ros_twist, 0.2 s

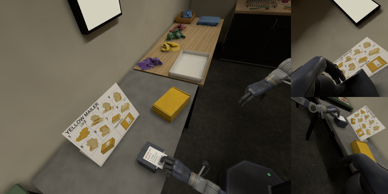R 357 -222 189, 0 0 -100, 82 57 0, 96, tips 15 -12 123, 24 106 124, 7 107 125, -10 40 66, -22 39 59. L 734 239 76, 88 -10 -47, -47 6 -88, 2, tips 15 -41 125, 24 -57 125, 7 -58 126, -10 -40 66, -22 -39 59. Base. Camera 672 479 834, 32 -61 -72, -92 -39 -8

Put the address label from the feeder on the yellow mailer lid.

right_twist: {linear: {x: -0.002, y: 0.000, z: 0.001}, angular: {x: 0.00, y: 0.00, z: 0.00}}
right_gripper: {position: 0.096}
right_thumb: {thumb_x: 0.000, thumb_y: 0.000, thumb_z: 0.000}
right_index: {index_x: 0.000, index_y: 0.000, index_z: 0.000}
right_middle: {middle_x: 0.000, middle_y: 0.000, middle_z: 0.000}
right_ring: {ring_x: 0.000, ring_y: 0.000, ring_z: 0.000}
right_little: {little_x: 0.000, little_y: 0.000, little_z: 0.000}
left_twist: {linear: {x: 0.000, y: 0.000, z: 0.000}, angular: {x: 0.00, y: 0.00, z: 0.00}}
left_gripper: {position: 0.000}
left_thumb: {thumb_x: 0.018, thumb_y: -0.110, thumb_z: -0.065}
left_index: {index_x: -0.014, index_y: 0.065, index_z: -0.027}
left_middle: {middle_x: -0.003, middle_y: 0.062, middle_z: -0.032}
left_ring: {ring_x: 0.000, ring_y: 0.000, ring_z: -0.014}
left_little: {little_x: 0.001, little_y: 0.001, little_z: -0.013}
cmd_vel: {linear: {x: 0.000, y: 0.000}, angular: {z: 0.00}}
